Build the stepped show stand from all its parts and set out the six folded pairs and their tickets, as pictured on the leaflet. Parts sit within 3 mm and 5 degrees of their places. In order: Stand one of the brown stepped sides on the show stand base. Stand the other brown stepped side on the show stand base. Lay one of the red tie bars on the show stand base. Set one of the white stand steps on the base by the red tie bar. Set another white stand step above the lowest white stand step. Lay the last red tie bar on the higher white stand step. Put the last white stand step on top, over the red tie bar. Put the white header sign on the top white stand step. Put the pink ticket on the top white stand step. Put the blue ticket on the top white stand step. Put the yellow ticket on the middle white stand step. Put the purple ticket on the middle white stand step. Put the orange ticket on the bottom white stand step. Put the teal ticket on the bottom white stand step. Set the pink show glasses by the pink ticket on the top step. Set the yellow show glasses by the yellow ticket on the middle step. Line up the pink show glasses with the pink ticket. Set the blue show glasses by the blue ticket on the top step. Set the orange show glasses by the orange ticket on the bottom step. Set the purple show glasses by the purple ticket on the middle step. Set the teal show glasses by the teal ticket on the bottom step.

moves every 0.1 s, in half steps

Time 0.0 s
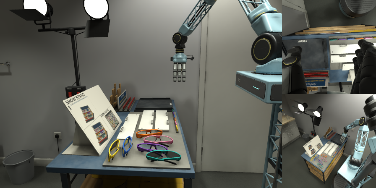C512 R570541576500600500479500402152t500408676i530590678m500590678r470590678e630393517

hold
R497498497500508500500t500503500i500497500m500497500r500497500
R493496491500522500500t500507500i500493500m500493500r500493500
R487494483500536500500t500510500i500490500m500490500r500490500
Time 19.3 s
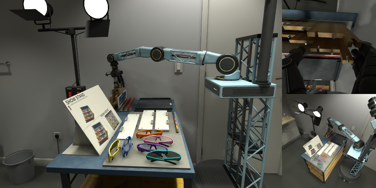C512 R445572666514599498511500599135t500420676i530578678m500578678r470578678e536497610

R500522500
R500506500
hold
Rt500503500i500499500m500499500r500499500
Rt500506500i500495500m500495500r500495500
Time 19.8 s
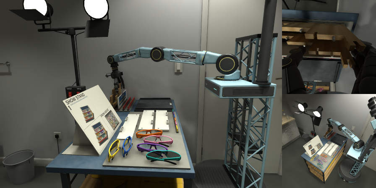C512 R445574666514599499511500599133t500421676i530577678m500577678r470577678e536497610

Rt500509500i500492500m500492500r500492500
Rt500510500i500490500m500490500r500490500
Rt500508500i500489500m500489500r500489500
Rt500506500i500489500m500489500r500489500
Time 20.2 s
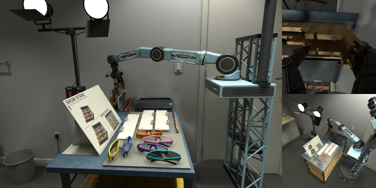C512 R445574666514599499511500599112t500431676i530565678m500566678r470565678e536497610

Rt500506500i500489500m500501500r500489500
Rt500494500i500495500r500495500
Rt500496500i500501500m500499500r500501500
Rt500508501i500497500m500492500r500497500
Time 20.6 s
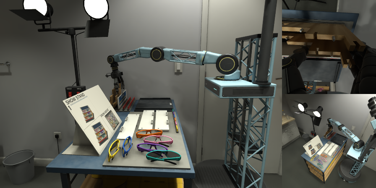C512 R445574666514599498511500599115t500428676i530559678m500567678r470559678e536497610

Rt500524501i500489500m500485501r500489500
Rt500532498i500484499m500481500r500484499
R500496500t500528498m500480500
R501480503t500529497i500489499m500472499r500489499
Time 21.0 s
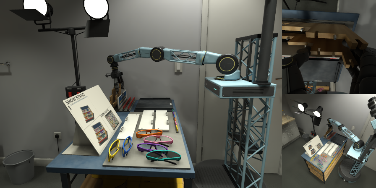C512 R445573665514599498511500599108t500439676i530544677m500570677r470544677e536497610

R501460503t500525498i500492499m500471500r500492499
R501450503t500519499i500497500m500474501r500497500
R501454503t500512500i500503501m500478501r500504501
R500472500t500507500i500507501m500479501r500507501
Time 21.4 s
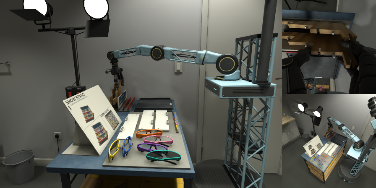C512 R445564666514599499511500599108t500439676i530541678m500571677r470541678e536495610

R501488498t500505500i500507500m500481501r500507500
R501498498t500504500i500506500m500482501r500506500
Rt500504500i500504500m500484501
Rt500503500i500504500m500486501r500503500
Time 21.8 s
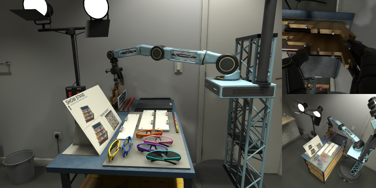C512 R445564666514599499511500599109t500436676i530547678m500568677r470548678e536495610

R501492498r500502500
R501482498
R501464496497498501500t500507501i500499500m500486501
R504446495497496501500t500509501m500484501r500499500
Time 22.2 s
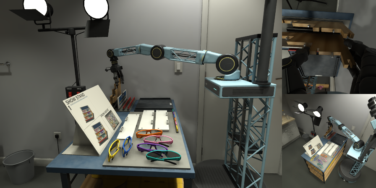C512 R445559665513599498510500599109t500434675i530549678m500567677r470549678e536494610

R514424492500492500500t500510501i500498500r500498500
R521412490500486500500m500486500
R531420492500478500500
R539440497498474499500
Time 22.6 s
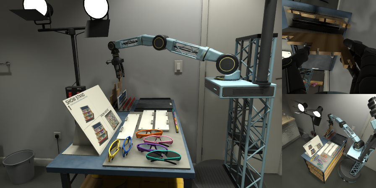C512 R450542664513599501497500600109t500435676i530548678m500567677r470547678e540476607

R545450499498470499500t500508500m500486501r500501500
R554464503500464500500t500507500i500501500m500487501
R564478504500458500500
R574496508498452499500r500501500
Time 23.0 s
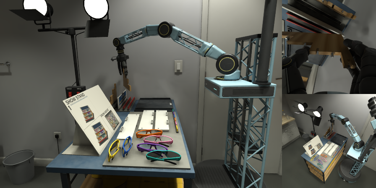C512 R462536665512599504468500595109t500434675i530548678m500567677r470548678e550453603

R581512511498446499500
R587526513500442500500
R593536515500438500500e573428510
R594542515498436499500
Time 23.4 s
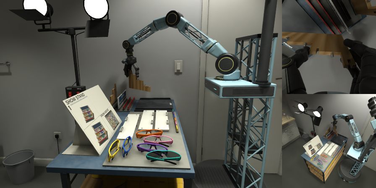C512 R482543668509599510429499571109t500434675i530548678m500567677r470548678e565436604

R596546518498436499500
R592548517500440500500
R585548518500444500500t500508501
R575550521498452499500
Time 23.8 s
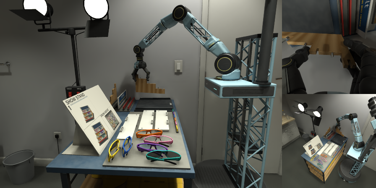C512 R501555672503599513405499532109t500434676i530548678m500567677r470548678e579426608

R561548520498460499500
R546542519498470499500
R532534516499480497500t500509500m500486501r500499500
R520528516501488498500i500499500
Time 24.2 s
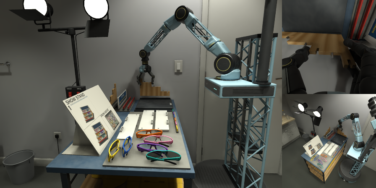C512 R510564677501599513401500512109t500435676i530548678m500567677r470548678e585426614

R509520510
R505510504500498500500
hold
hold
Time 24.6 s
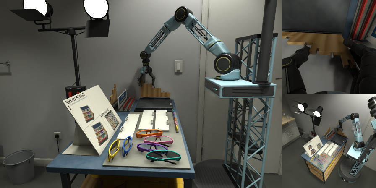C512 R511566678500599513401499510109t500435675i530548678m500567677r470548678e585427615

Rt500507500i500501500m500487501r500501500
hold
R500500500501500498500t500507501
R497504501501502496500
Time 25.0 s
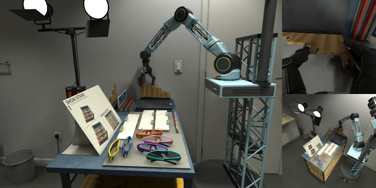C512 R511566678501599513401500510109t500434675i530548678m500567677r470548678e585427615

R496510501503502497500t500508501
R496512501m500487501
R500510500t500509500i500499500r500499500
R502510501m500486501
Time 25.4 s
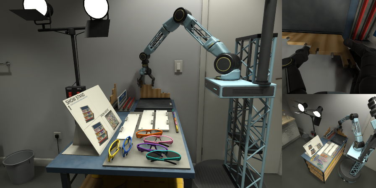C512 R510569678502599514401500511109t500435676i530548678m500567677r470548678e582429615

R500510500
R500510500m500486501
R501514498
R503514499t500507501i500501500m500486501
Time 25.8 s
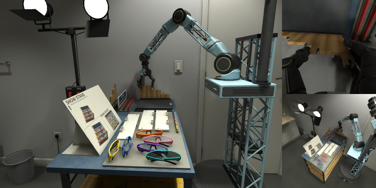C512 R510572678502599514401501511109t500436675i530548678m500568677r470548678e581430616

R503512499t500506501r500501500
R502504501m500486501
R500502500
Rt500508500i500499500m500485500r500499500
Rt500509500
Rm500486501
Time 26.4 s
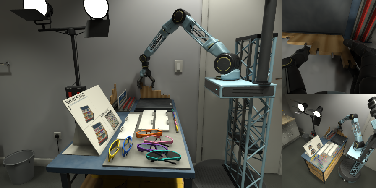C512 R510573678502599514401500511109t500435675i530548678m500567677r470548678e581431616

Rt500508500
R500502500500500500500t500505500m500491501
Rt500501500m500498500
Rt500499500i500501500m500501500r500501500
hold
Rt500499500i500502500r500502500
Rt500499500i500502500m500501500r500503500
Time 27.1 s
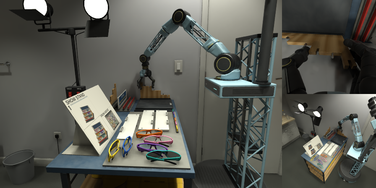C512 R510573678502599514401500511113t500433675i530549678m500569677r470549678e581431616

Rt500496500i500505500m500504500r500505500
Rt500493500i500511500m500507500r500511500
Rt500493500i500517500m500508501r500516500
Rt500491500i500518500m500508501r500518500
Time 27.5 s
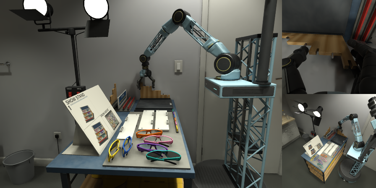C512 R510573678502599514401500511127t500427675i530563678m500577677r470562678e581431616

Rt500494500i500513500r500513500
Rt500498500m500501500
Rt500501500m500498500r500503500
Rm500497500
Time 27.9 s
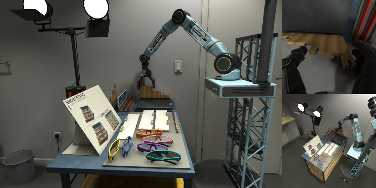C512 R510573678502599514401500511131t500425675i530572678m500579678r470572678e581431616

R501490498m500497500
R501466498m500497500
R500438500m500497500
R500418500m500497500
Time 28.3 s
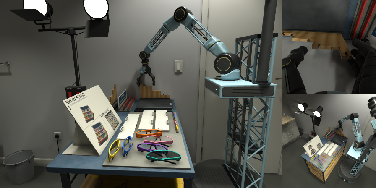C512 R510564678502599515401500511127t500425675i530572678m500575678r470572678e583427614

R490416488498506499500t500497500i500504500m500501500r500504500e527470478
R465432462496518501500t500495500i500506500m500504500r500506500
R433456450496532501500m500503500
R403480456493550502500
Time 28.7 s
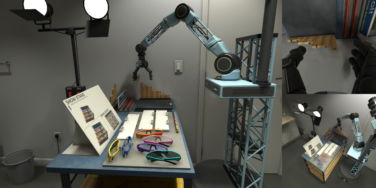C512 R500551670503599512404499529134t500420675i530577678m500578678r470578678e584424608

R391496473490562503500
R389504483490566505500
R390506485492566505500
R389506483493564506500
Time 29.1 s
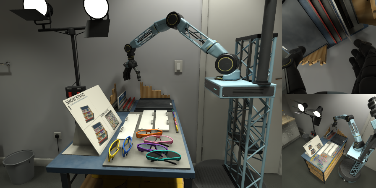C512 R476551665504600502430501572135t500419675i530577678m500578678r470578678e567437608

R390506485495564509500
R392506486496564511500
R393508491498564512500
R395510496498564510500
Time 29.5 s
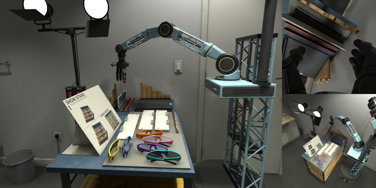C512 R452552662497600499473500596135t500419675i530577678m500578678r470578678e552454606

R404514501498558510500
R421516507501548509500
R441516517502538507500
R459520525500524506500
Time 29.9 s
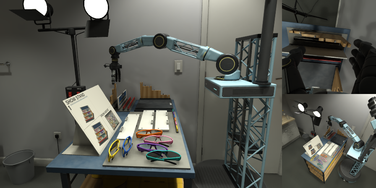C512 R435556664493600500507500600135t500419675i530577678m500578678r470578678e541473606

R476520530501514504500
R491512520
hold
hold
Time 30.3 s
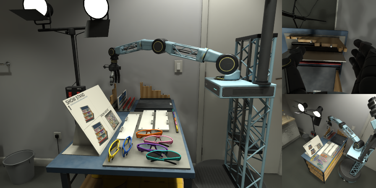C512 R433558667491600501511500599135t500419675i530577678m500578678r470578678e539482609

hold
hold
hold
hold
R500482500
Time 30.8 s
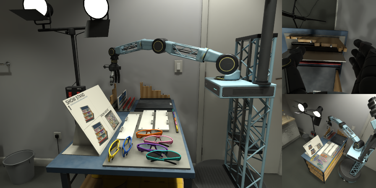C512 R433558668491600501511500599135t500419675i530577678m500578678r470578678e539482609

R500470500
R500490500
R500522500
R500526500500500500500
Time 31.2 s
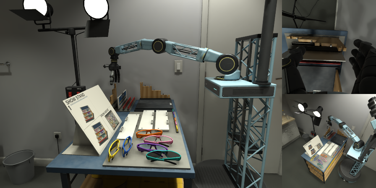C512 R433558668491600501511500599135t500419675i530577678m500578678r470578678e539482609

hold
hold
hold
hold
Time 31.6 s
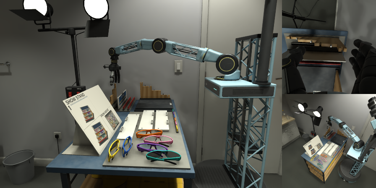C512 R433558668491600501511500599135t500419675i530577678m500578678r470578678e539481609

hold
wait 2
R498482499
R498470499
R500492500502502501500
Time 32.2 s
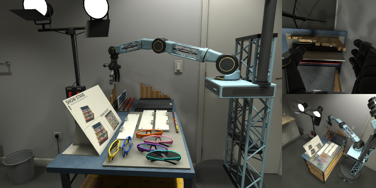C512 R433554668491600501511500599135t500419675i530577678m500578678r470578678e539481609

R500522500
R500524500500500500500
hold
hold
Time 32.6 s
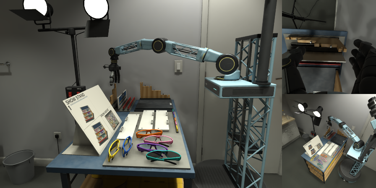C512 R433558668491600502511500599135t500419675i530577678m500578678r470578678e539481609

hold
hold
hold
hold
R500482500
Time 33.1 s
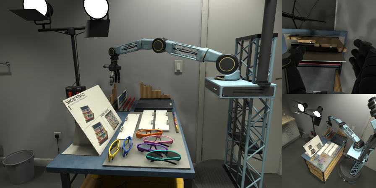C512 R433558668491600502511499599135t500419675i530577678m500578678r470578678e539481609

R500470500
R501492498
R501524498498500499500
R500526500
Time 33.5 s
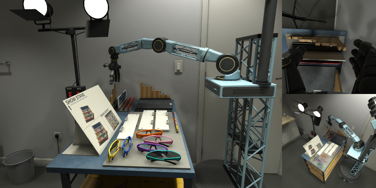C512 R433557667491600501511500599135t500419675i530578678m500578678r470578678e539481609

hold
hold
hold
hold
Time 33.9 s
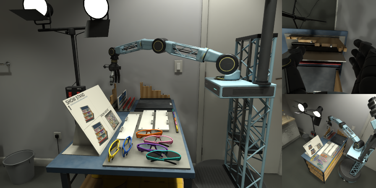C512 R433558668491600501511500599135t500419675i530578678m500578678r470578678e539482609

R500500500
hold
hold
R500482500
R500470500
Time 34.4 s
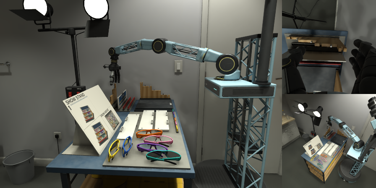C512 R433557668491600501511500599135t500419675i530578678m500578678r470578678e539482609

R500492500
R500524500501500498500
R500526500
hold
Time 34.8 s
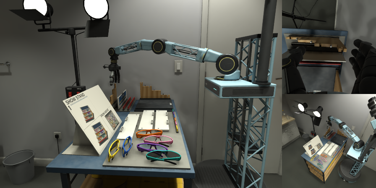C512 R433558668492600501511500599135t500419675i530578678m500578678r470578678e539483609

hold
hold
hold
hold
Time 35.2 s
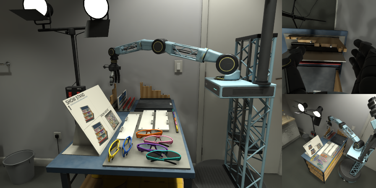C512 R433558668492600501511500599135t500419675i530578678m500578678r470578678e539483609

hold
R500520500
R501542498
R500554500
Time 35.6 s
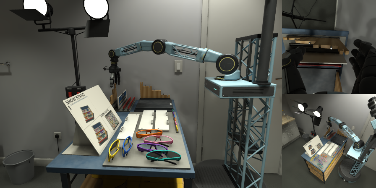C512 R433564668492600501511500599135t500419675i530578678m500578678r470578678e539484609

R500554500
R500548500501500503500
R501540498
R501522498
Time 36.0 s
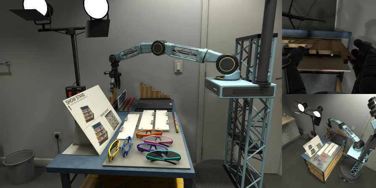C512 R433574667491600501511500599135t500419675i530577678m500578678r470578678e538486609

hold
hold
Rt500506501i500498500m500497501r500499500
Rt500509501i500495500m500494501r500495500
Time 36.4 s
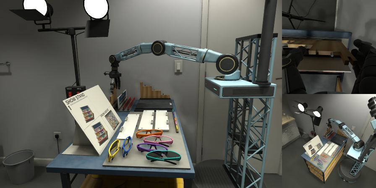C512 R433574668491600502511499599131t500422676i530576678m500577678r470577678e538486609

Rt500511500i500492500m500491500r500492500
Rt500510500i500490500m500489500r500490500
Ri500489500m500489500r500489500
Rt500505500i500489500m500489500r500489500
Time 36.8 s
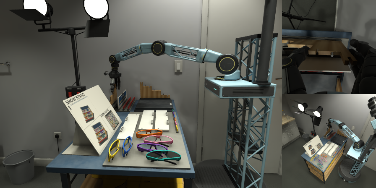C512 R433574668491600502511499599111t500432676i530564678m500566678r470565678e538486609

Rt500497500i500489500m500501500r500489500
Rt500504502i500497501m500495501r500498501
Rt500516502i500495501m500489501r500495501
Rt500527501i500491501m500483501r500491501
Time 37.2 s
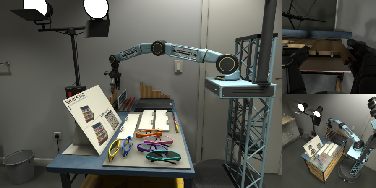C512 R433574667491600501511500599109t500434677i530557679m500567678r470558679e538486609

R500496500t500524500i500491500r500491500
R500480500t500528497i500487498m500474499r500487498
R501462503t500527497i500489498m500469499r500489498
R501450503t500527497i500490499m500466499r500490499
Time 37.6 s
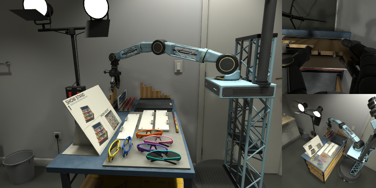C512 R433569667491600501511500599107t500441677i530542677m500571677r470543677e538484609

R501454503t500521498i500497500m500470500r500497500
R501472498t500514498i500502500m500473500r500503500
Rt500507500i500507501m500475501r500507501
Rt500505500i500508501m500477501r500508501
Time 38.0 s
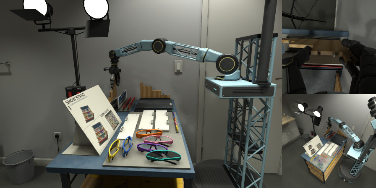C512 R433564667491600502511499599108t500438676i530544678m500570677r470546678e539482608

Rt500504500i500507500m500480501r500507500
Rt500503500i500505500m500482501r500505500
R500492500
R500484500498498499500t500508500i500501500m500481501r500501500
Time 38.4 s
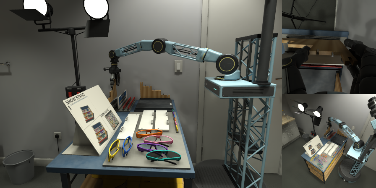C512 R433563668491600502511499599109t500434676i530550678m500567678r470551678e539482608

R503466497t500513501i500498500m500481501r500498500
R507448492498496499500t500516500i500497500m500480500r500496500
R517428483499490502500i500497500
R527422472499482502500m500481500r500498500
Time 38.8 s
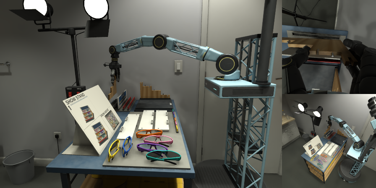C512 R435551665490600501505500600108t500435676i530547678m500567677r470548678e541474607

R538430461498476499500t500513501m500482501r500501500e538402482
R544446454499472497500t500510501i500501500m500482501e544404478
R551462448498468499500t500508501i500503500m500483501r500503500e549402476
R561472437498462499500t500507500m500484501e556402474
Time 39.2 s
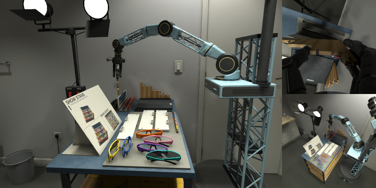C512 R446541654490600499482500598109t500435676i530549678m500567677r470550678e551452602

R569484427498456499500e560406475
R575498423498450499500t500511500i500499500m500481500r500499500e562414476
R579508418499448497500t500514501i500498500e563424478
R582514415499448497500m500480501r500498500
